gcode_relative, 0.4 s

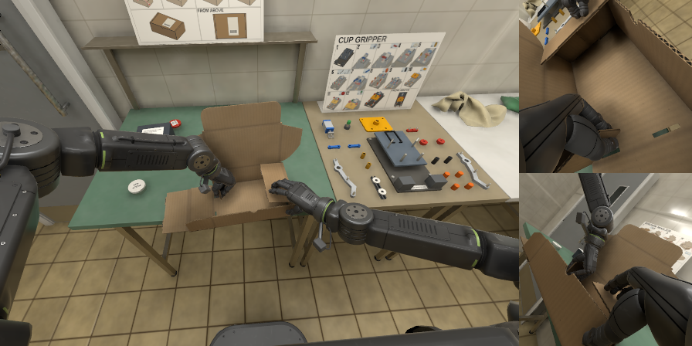R 442 -92 919, 40 42 -82, 60 55 58, 66, tips 13 4 106, 17 82 106, 3 85 105, -11 81 102, -23 81 89. L 517 89 865, -5 33 -94, -34 88 33, 0, tips 14 -30 104, 17 -41 105, 4 -42 104, -10 -41 102, -23 -39 92. Base. Camera 125 -8 1438, 63 -4 -77, -7 -100 0

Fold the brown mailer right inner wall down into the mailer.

T1 G91 G1 X0.1 Y-9.8 Z-1.3 A-7.4 B3.9 C10.3 S61.2
T1 M100 (thumb) 0.1 2.5 0.0
T1 M100 (index) 0.7 -1.2 -0.2
T1 M100 (middle) 0.0 -1.3 0.0
T1 M100 (ring) 0.0 -2.0 0.0
